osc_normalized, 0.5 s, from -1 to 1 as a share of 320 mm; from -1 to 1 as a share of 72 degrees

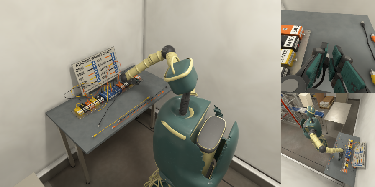R 758 -588 975, -10 -78 -62, -94 27 -20, 14. Base. Camera -202 829 2212, 42 -65 -63, -83 -55 1

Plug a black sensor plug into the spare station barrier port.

[0.161, -0.005, 0.124, 0.278, -0.250, -0.231, 0.87, 0.000, 0.000, 0.000]
